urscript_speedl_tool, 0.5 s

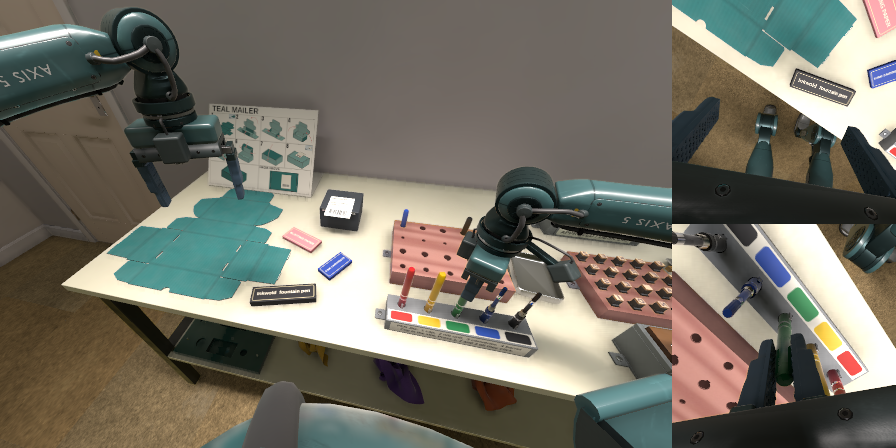R 250 390 279, 1 100 0, -62 1 -78, 14. L -226 231 357, 0 100 0, 98 0 19, 110. Base. Camera 512, 0 64 77, 100 0 0

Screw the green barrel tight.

speedl(in_tool([0.001, -0.001, 0.000, -0.01, 0.00, 0.05]), a=5) # right
rq_move(191) # right
speedl(in_tool([0.000, 0.000, 0.000, 0.00, 0.00, 0.00]), a=5) # left
rq_move(0) # left
set_base([0.000, 0.000, 0.000])
